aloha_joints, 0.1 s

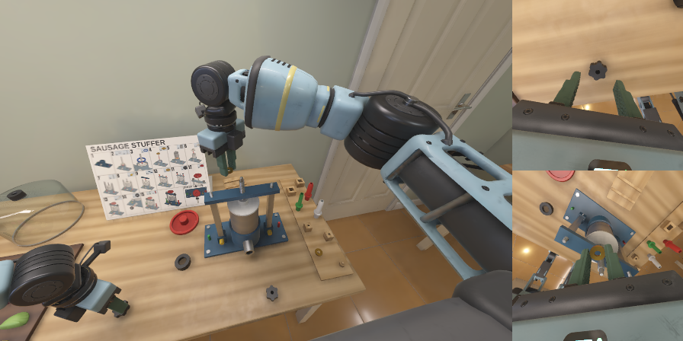R joints 122 9 -86 72 97 -99 17, 543 -17 1073, 0 -1 -100, 72 -69 0, 23. L joints 117 66 -123 125 73 -65 38, 365 319 826, 0 0 -100, -40 -92 0, 54. Torso joints 441. Base. Head -12 40. Camera 178 -18 1362, 75 -16 -64, -21 -98 0
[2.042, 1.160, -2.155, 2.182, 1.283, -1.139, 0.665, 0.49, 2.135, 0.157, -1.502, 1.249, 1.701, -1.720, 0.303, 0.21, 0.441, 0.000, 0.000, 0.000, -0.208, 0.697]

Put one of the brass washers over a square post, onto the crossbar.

[2.038, 1.158, -2.157, 2.179, 1.281, -1.136, 0.666, 0.49, 2.121, 0.083, -1.518, 1.278, 1.705, -1.684, 0.417, 0.16, 0.442, 0.000, 0.000, 0.000, -0.210, 0.696]
